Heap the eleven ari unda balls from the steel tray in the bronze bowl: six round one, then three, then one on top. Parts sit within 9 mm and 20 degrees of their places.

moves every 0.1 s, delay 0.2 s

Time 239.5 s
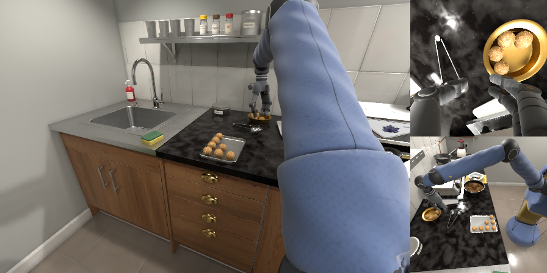C526 R576585496502599484582508557045t500466677i515532678m485533678e554479383 E457526

R464494454504506505500
R464496453504506504500e531476467
R464499453503506503500e541486472
R463502454502504503500e547497479
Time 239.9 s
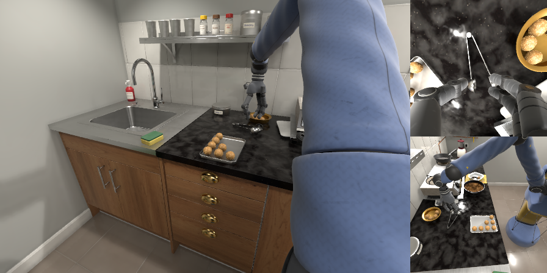C526 R562583479494599491586509550045t500466677i515532678m485533678e562461365 E457526

R463504454e545505487
R463505454e543512494
R463505454e543519500
R463505454e542526506
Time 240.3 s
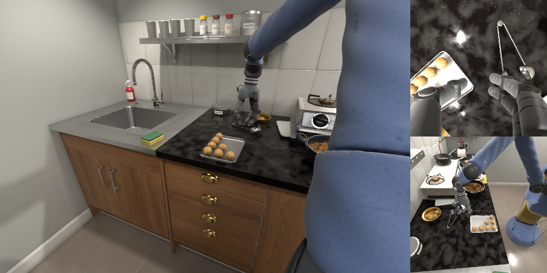C526 R546584460491599496589510545045t500466677i515532678m485533678e580456354 E457526

R463504454e536527508
R464503456e521517506
R467503460
R472502467
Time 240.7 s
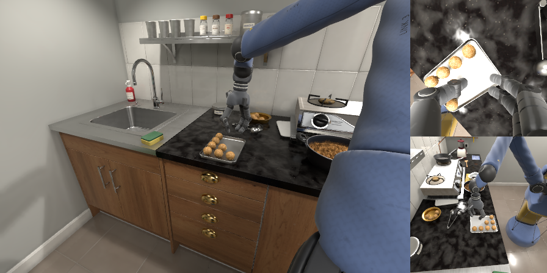C526 R531586441491600497589510545045t500466677i515533678m485533678e598464353 E457526

R480503476
R488503485
R495501493
hold
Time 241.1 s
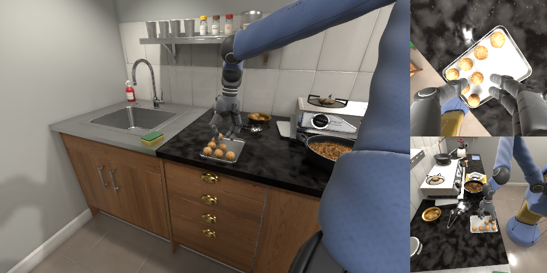C526 R520587427491600496589510546045t500465677i515532678m485533678e601465352 E457526

hold
hold
hold
R501513499t500503500i500498500m500498500
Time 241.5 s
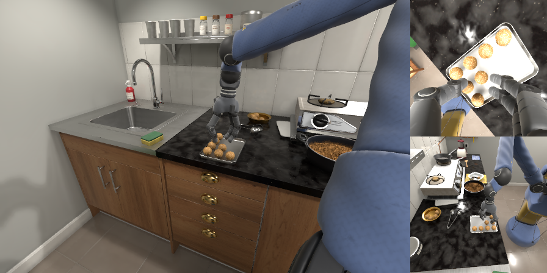C526 R518588426491599495588510545045t500465677i515532678m485533678e601465352 E457526

R501526499t500505500i500496500m500495500
R501526499t500505500
R500515499t500505500i500496500m500495500
R500505498t500505500i500496500m500495500
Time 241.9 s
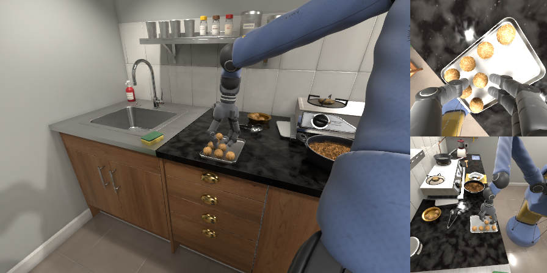C526 R518595426491599495588511545038t500469677i515530678m485530678e601467355 E457526

Rt500505500i500496500m500495500
Rt500505500i500496500m500495500
R500499499t500501500i500501501m500499500
Rt500504498i500499499m500498499
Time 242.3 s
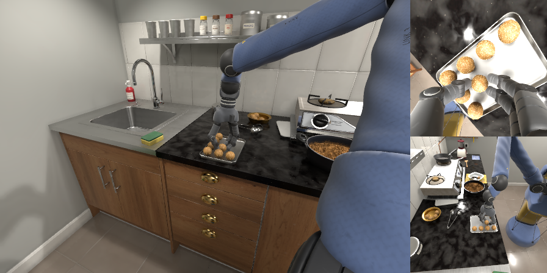C526 R518598426491599495588511545030t500474677i515526678m485526678e602469357 E457526

Rt500507497i500496498m500495498
Rt500509497i500494498m500493498
R500497499i500495499
R500488499t500507498
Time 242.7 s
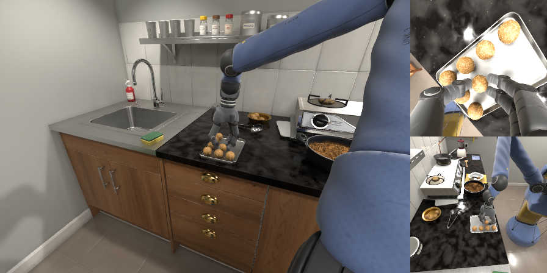C526 R518598426490599495588511545028t500475676i515526677m485525678e602469357 E457526

R500479500
R500470509
R501468521
R503476538
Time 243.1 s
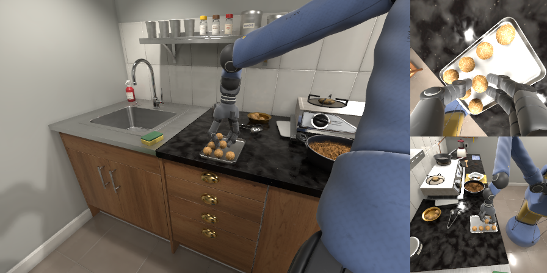C526 R519593426490599495588511545027t500476676i515525678m485525678e601468355 E457526

R506486550
R510494556
R512497555
R515498554
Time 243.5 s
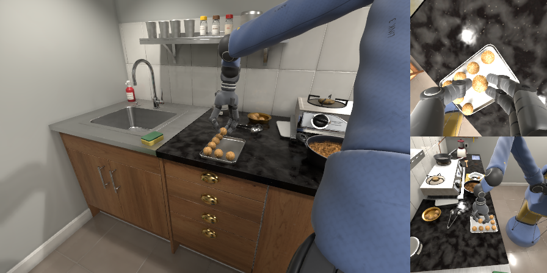C526 R520585444490599495588511545027t500476676i515525678m485525678e593464357 E457526

R518498553
R521497552502503497500e471515526
R524498551504505495500e469515525
R528498549504506495500e469516524
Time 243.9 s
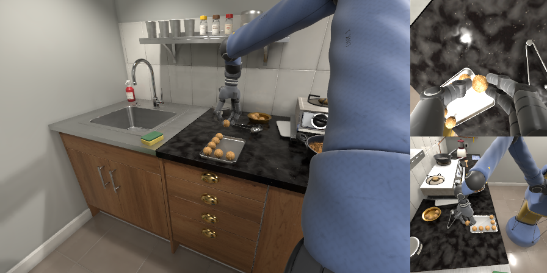C526 R527585467491599494589511545027t500476676i515525678m485525678e580467366 E457526

R531498546503506495500e471519524
R535498544503507496500
R538498543503507496500
R541498540502506497500
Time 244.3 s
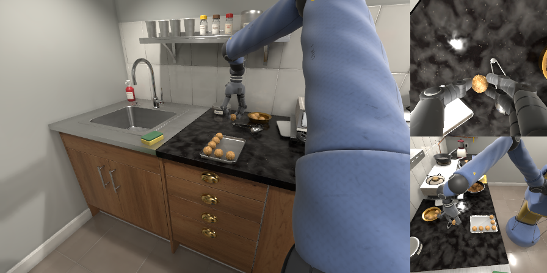C526 R539584488497600498593504537027t500476676i515525678m485525678e567472375 E457526

R543498537502506498500
R546499534501507500500
R549498531501507501500
R550499528501506502500e500548528
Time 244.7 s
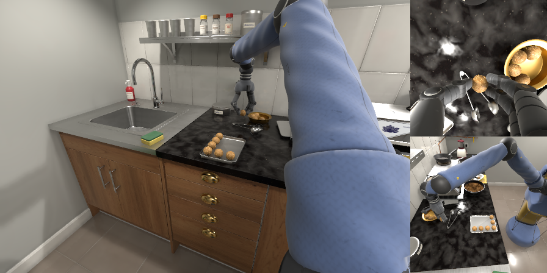C526 R556584505499600499596501528027t500476676i515525678m485525678e559481384 E457526

R550499526501506502500e505551527
R547501522500506503500e510550524
R542501516500506504500e515546519
R532503509500505505500e519539513
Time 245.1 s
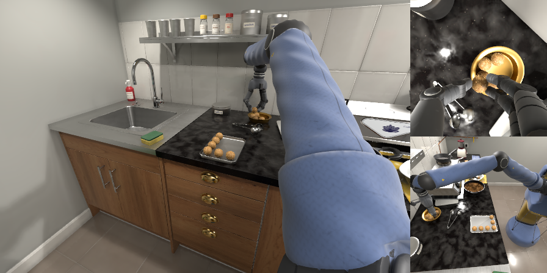C526 R577585517496600499598504519027t500476676i515525678m485525678e558497393 E457526

R521504505501504504500e516532510
R510502501501503502500e509522507
Re504516506
hold
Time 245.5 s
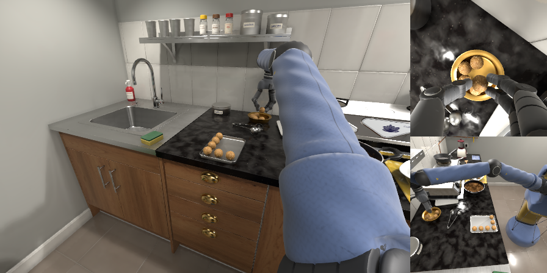C526 R589587522490599498599510513027t500476676i515525678m485525678e564510398 E457526

hold
R500507498
R500515498
R500518498
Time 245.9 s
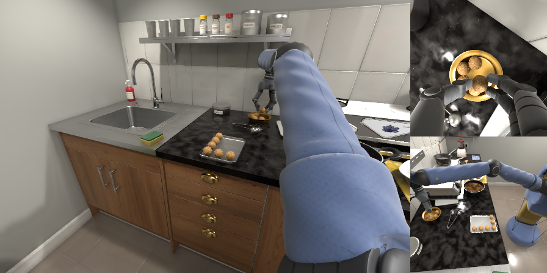C526 R589587522490599499599510512027t500476676i515525678m485525678e565510398 E457526

R500515498
R500510497
R499505497
R499501498
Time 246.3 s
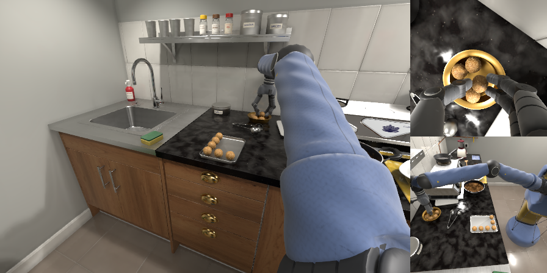C526 R589595522490599498599510512027t500476676i515525678m485525678e566512398 E457526

hold
hold
hold
hold
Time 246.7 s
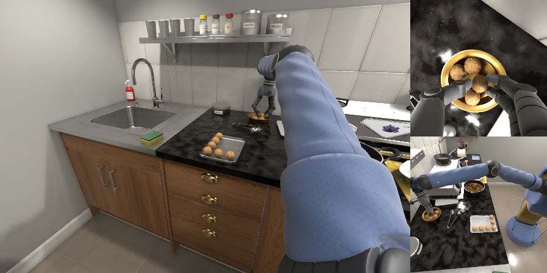C526 R589596522490599499599510512027t500476676i515525678m485525678e567512399 E457526

hold
R499497497
hold
R499497497
Ri500496499m500493497
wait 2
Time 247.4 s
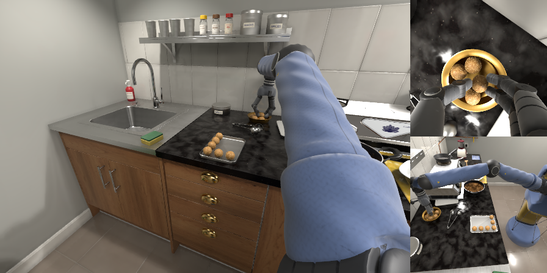C526 R589596522490599499599510512027t500476676i515525678m485525678e567512398 E457526

Rt500503499i500498500m500496499
R500499497t500501500i500500501m500500501
Rt500499500i500502500m500502501
Rt500497500i500503500m500503500
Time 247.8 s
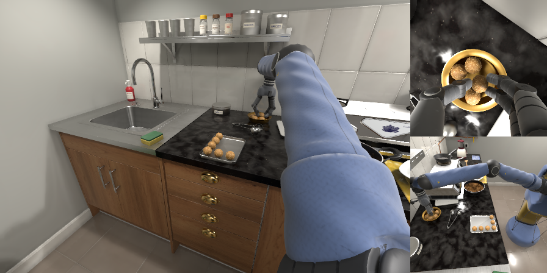C526 R589596522490599499599510512028t500475676i515526678m485525677e567512398 E457526

R499497498t500496499i500504499m500503499
R499496498500500502500t500492500i500506500m500506500
R501494498499500508500i500504500
R503493498499500514500
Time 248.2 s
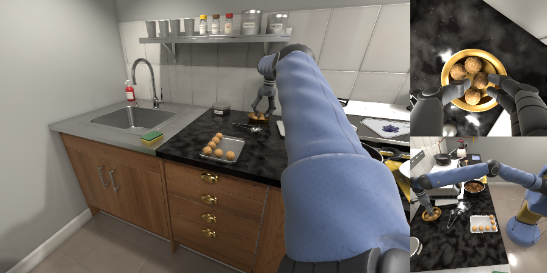C526 R589596522490599499599511512035t500472676i515529678m485528678e567512398 E457526

R504495498499500511500t500496500
Rt500499500i500501500
hold
hold
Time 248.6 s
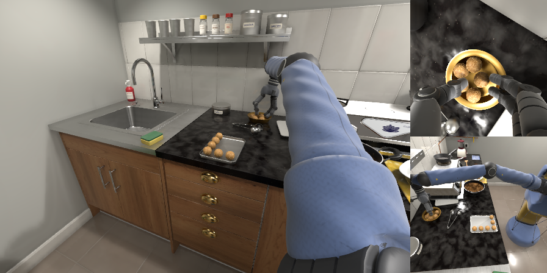C526 R589594522476597497596524512045t500465676i515532678m485533678e572517399 E457526

R496498501
R494499504e497523508
R492499501e498515506
R493498496e501504501
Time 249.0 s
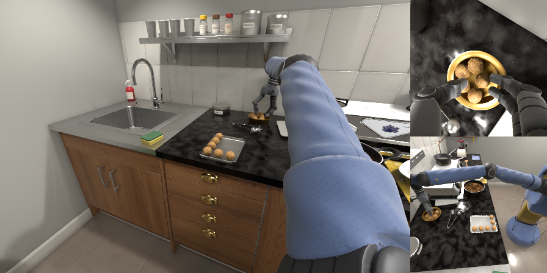C526 R588594523476597497596524512045t500466676i515533678m485533678e572519400 E457526

R491498494
R491498494
R491498495
R492498495
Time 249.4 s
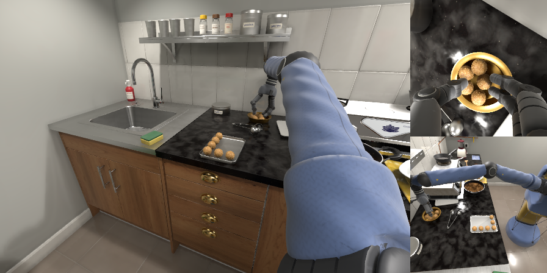C526 R585594523476597497596524512044t500466676i515533678m485533678e572516399 E457526

R494498496
R497496497
R499490498
R498483496500501500500
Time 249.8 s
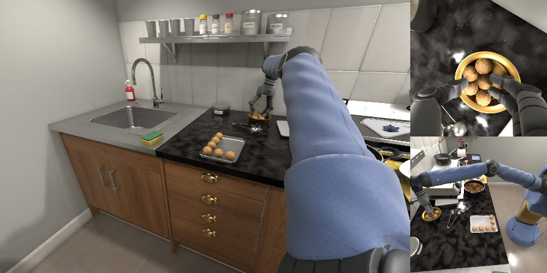C526 R583594522476597497596524512045t500466676i515533678m485533678e572513398 E457526

R492479487499508499500e494489497
R485480476498515497500e494472490
R478485466497518496500e498466485
R476491460496518495500e504469483
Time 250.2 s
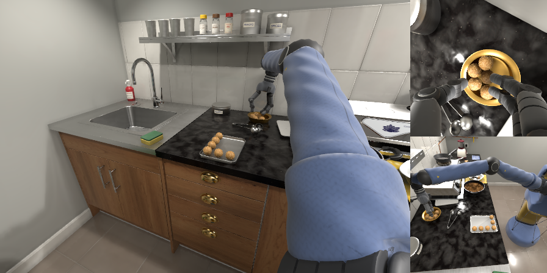C526 R581588519477597498597523504045t500466676i515533678m485533678e571509396 E457526

R475496456495518496500
R474498454494519496500
R472498453493519497500
R471497454493519497500
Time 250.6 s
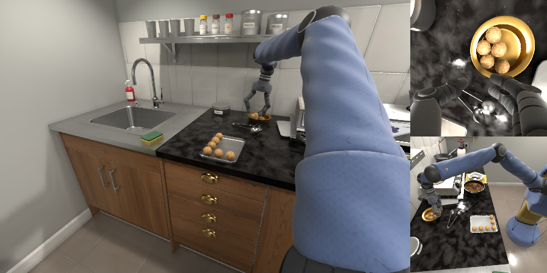C526 R571586504482598499596517478045t500466676i515533678m485533678e577491386 E457526

R472497454493519497500
R472497454493520498500e521498489
R472497453493520499500e523502490
R472497454493519499500e519500490
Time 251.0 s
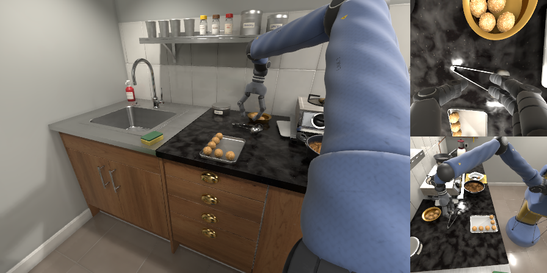C526 R559585485486599495587510451045t500466676i515533678m485533678e587483376 E457526

R471497454493519499500e514495489
R471497454493519500500e511492488
R471498454493519501500e516500490
R472499454493519501500e519506492
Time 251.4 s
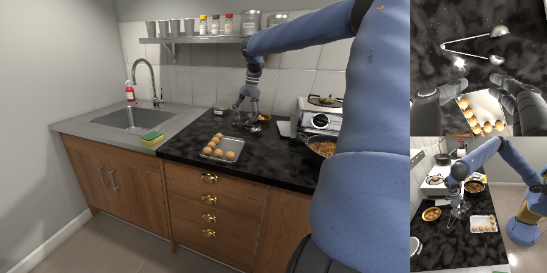C526 R547584467486599491570504429045t500466676i515533678m485533678e598481369 E457526

R472501455493520501500e520505491
R472502454493520502500e523510492
R472501454493519503500e528520495
R472502454493519503500
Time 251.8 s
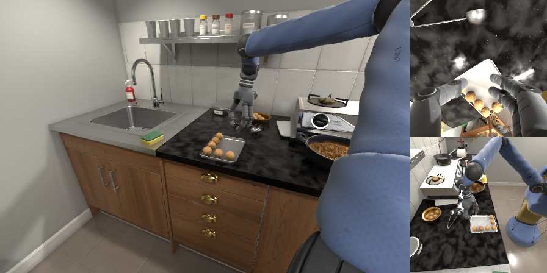C526 R536584448482598488547498412045t500466676i515533678m485533678e607480363 E457526

R472503454493520503500
R472503454493520504500e530530497
R474503458494519504500e526522493
R477502463494519504500e525525495
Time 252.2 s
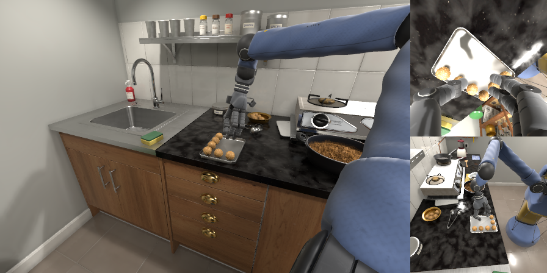C526 R524585430475596486521491403045t500466676i515533678m485533678e620489360 E457526

R482503471495517504500e524531499
R488504479496513504500
R494502488497508503500
hold
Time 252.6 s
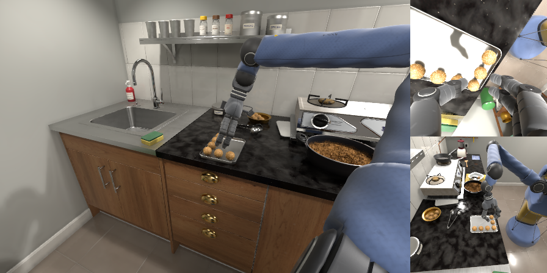C526 R516587417467593487497485401045t500466676i515533678m485533678e630499358 E457526

R499498498
hold
hold
hold
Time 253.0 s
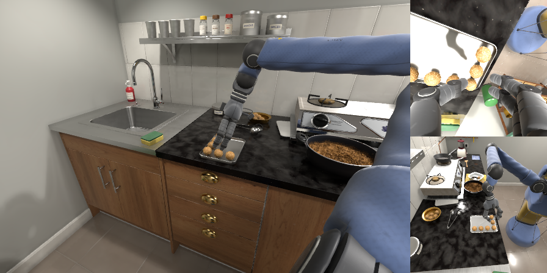C526 R514587415464592487492483402045t500466676i515533678m485533678e633504358 E457526

R500499500
R501500500
hold
hold
hold
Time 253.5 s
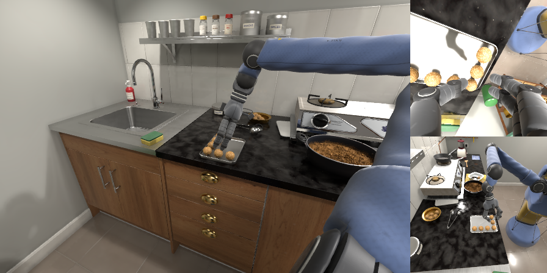C526 R515588415464592486493483402045t500466676i515533678m485533678e633504358 E457526

R499513499t500504500i500495500m500495500
R500526499
R500527499t500504500m500495500
R500517499501500500500t500504500i500496500m500495500
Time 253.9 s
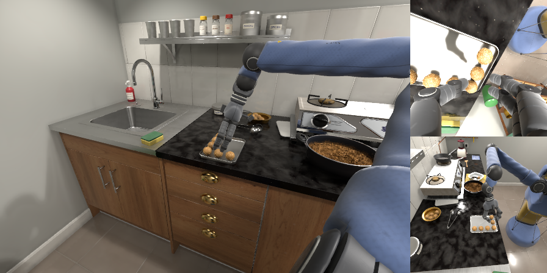C526 R515591415464592486493483402040t500468676i515531678m485531678e634505359 E457526

R499507498t500504500i500496500m500495500
Rt500504500i500496500m500495500
Rt500501500i500496500m500499500
Rt500499500i500495500
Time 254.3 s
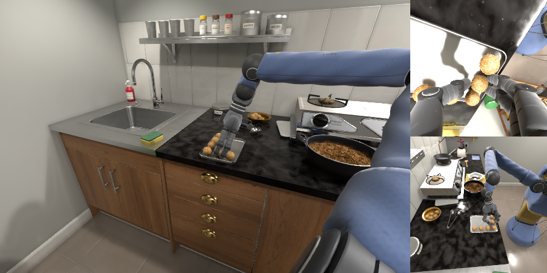C526 R514598415464592487493483402031t500472676i515526678m485525678e634511360 E457526

Rt500502499i500499500m500497499
Rt500506498i500498499m500495498
Rt500506499i500499499m500496499
R500497499i500498499m500496499
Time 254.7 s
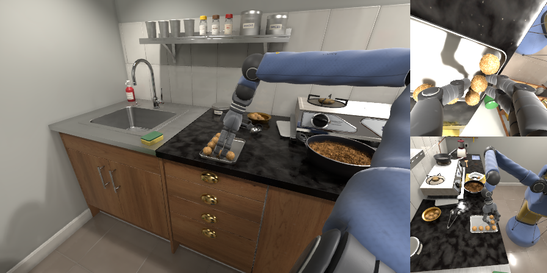C526 R514598415464592487493483402030t500472676i515524678m485524678e634511360 E457526

R500490499t500505499i500497499
R501481499500501500500t500506499i500496499m500495499
R503473502500508500500t500506498
R507471507500516500500m500494499
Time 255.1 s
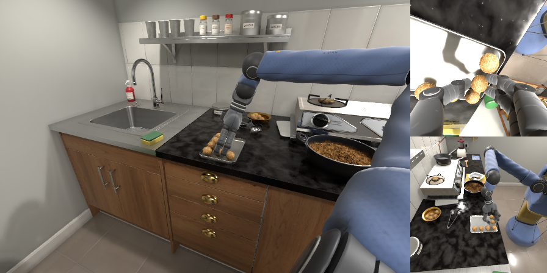C526 R515596415464592487493483402028t500474676i515524678m485524678e634510360 E457526

R513476514500520500500i500495499
R517483520500521500500t500506498m500493498
R519489524500521500500t500507498i500494498
R520493525500520499500
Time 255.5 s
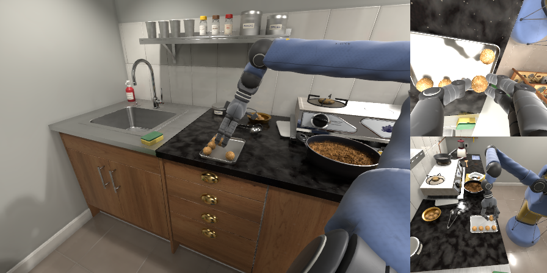C526 R518586420462592495471483406027t500474676i515524678m485524678e637509356 E457526

R521496525500520499500
R520497525501521500500
R520497525501521500500
R520496526501520499500e501491493
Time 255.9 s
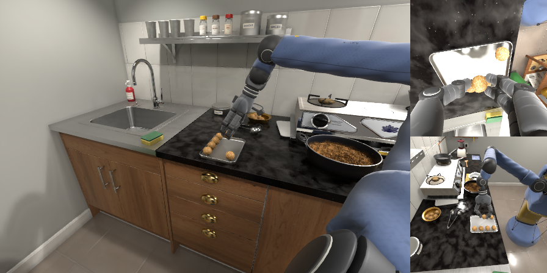C526 R527584431462592505445482419027t500474676i515523678m485523678e641511354 E457526

R520496526501520499500e497479490
R520496525501521499500e498485493
R520497525501521500500e500497499
R520497525501520500500
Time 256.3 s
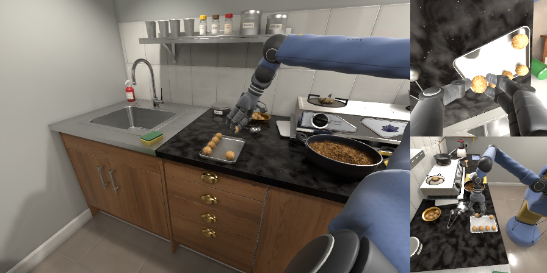C526 R535583443466593516423483438027t500474676i515523678m485523678e641508351 E457526

R520497526501520499500
R520497525501521499500
R519497525501521499500
R519497525501521500500
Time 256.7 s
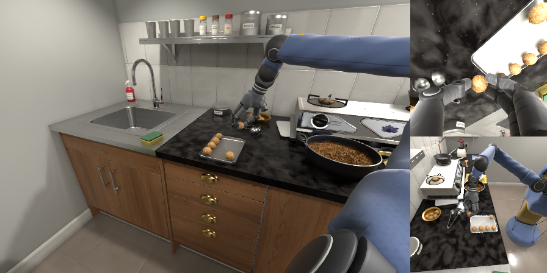C526 R543583455472593525409483463027t500474676i515523678m485523678e640507351 E457526

R519497526501521500500
R520498525501520499500
R519497525501520499500
R519497526501521499500
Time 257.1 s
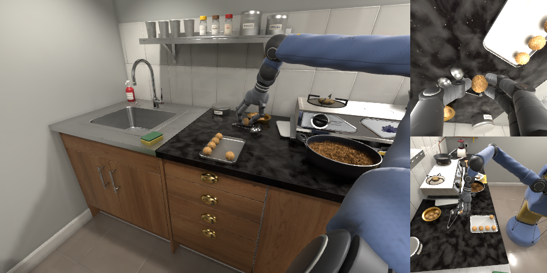C526 R552583466481593532402482492027t500474676i515523678m485523678e638506354 E457526

R519498526501521500500
R519498526501520499500e480485510
R519498526501520499500e475476508
R518497525501521499500e474481512
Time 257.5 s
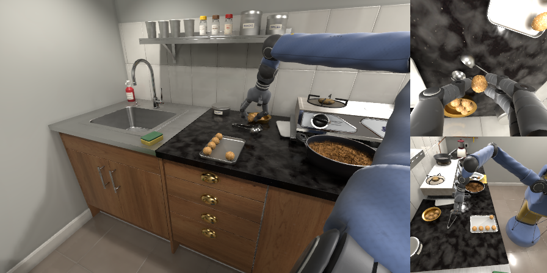C526 R560583478491593536404483521027t500474676i515523678m485523678e633503358 E457526

R518498525501521500500e477493517
R519500527501520500500e477498519
R519500527501520500500
R518499526501520499500
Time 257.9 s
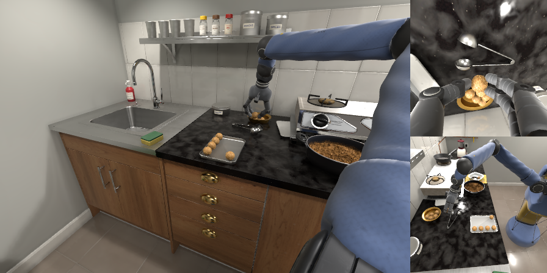C526 R569583489503593537414483549027t500474676i515523678m485523678e622495362 E457526

R518498525501520499500
R518499526501520499500
R518499527502521500500
R518499527502521500500
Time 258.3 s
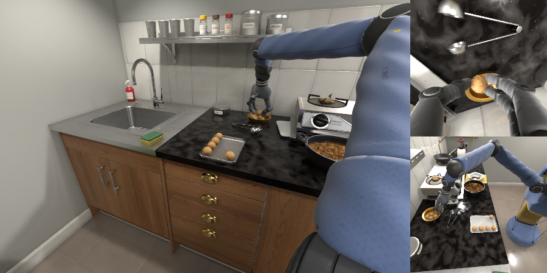C526 R577584501514593534432484572027t500474676i515523678m485523678e610493370 E457526

R518499525501520499500e453501526
R518500525501519499500e444498526
R516499524501518499500e443503526
R516499523501517500500e446513528
